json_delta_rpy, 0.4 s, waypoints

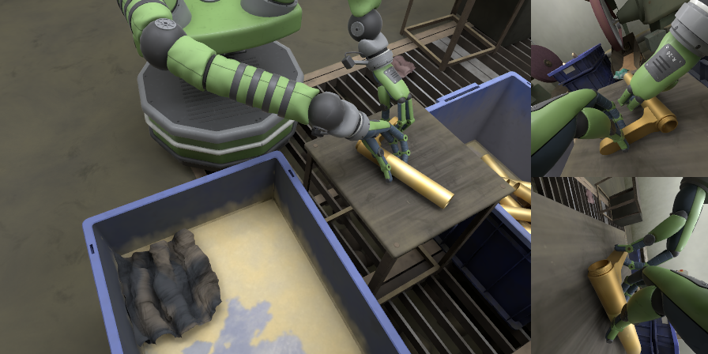R 751 275 506, 57 38 -73, -55 84 0, 47, tips 14 13 148, 24 74 144, 7 76 145. L 624 313 516, 16 -1 -99, -87 -48 -14, 16, tips 14 -33 146, 23 -64 144, 6 -64 145. Camera 1237 -182 1271, -57 17 -80, 28 96 0

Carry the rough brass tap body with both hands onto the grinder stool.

{"right": {"position": {"x": -5.6, "y": -5.2, "z": 15.7}, "rotation": {"roll": 0.0, "pitch": -0.2, "yaw": -0.3}, "grip": 0.57, "thumb": {"thumb_x": 1.0, "thumb_y": -13.7, "thumb_z": -2.3}, "index": {"index_x": -0.5, "index_y": 12.0, "index_z": -0.8}, "middle": {"middle_x": 0.0, "middle_y": 10.3, "middle_z": -1.0}}, "left": {"position": {"x": -1.9, "y": -0.2, "z": 14.9}, "rotation": {"roll": -0.1, "pitch": 0.3, "yaw": -0.1}, "grip": 0.33, "thumb": {"thumb_x": 1.0, "thumb_y": 18.6, "thumb_z": 0.0}, "index": {"index_x": 0.0, "index_y": -11.2, "index_z": -1.0}, "middle": {"middle_x": -0.1, "middle_y": -11.2, "middle_z": -1.0}}}
